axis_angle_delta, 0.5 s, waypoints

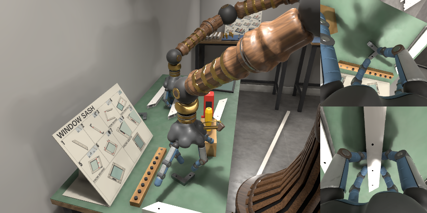R 681 84 17, 1 -2 -100, -90 44 -2, 51, tips 0 -36 178, 35 3 178, 3 35 177, -34 -2 177. L 371 581 79, 0 0 -100, -97 24 0, 36, tips 0 28 179, 144 0 159, 0 -28 179, -146 0 157. Base. Camera 83 1179 653, 48 -75 -46, -85 -52 -6

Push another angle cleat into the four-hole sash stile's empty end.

right position: 0.0 0.0 0.0; rotation: -0.95 -0.28 0.10 0.6; gripper: 3.6; thumb: 0.2 1.2 -0.5; index: -1.8 -1.5 -0.9; middle: -1.4 -1.8 -0.8; ring: 1.5 1.3 -0.7
left position: -0.1 0.1 -4.2; rotation: 0.64 0.21 0.74 0.7; gripper: 3.5; index: 0.2 0.0 -0.2; middle: 0.0 0.0 0.0; ring: 0.0 0.0 0.0
base: 0.0 0.0 0.0
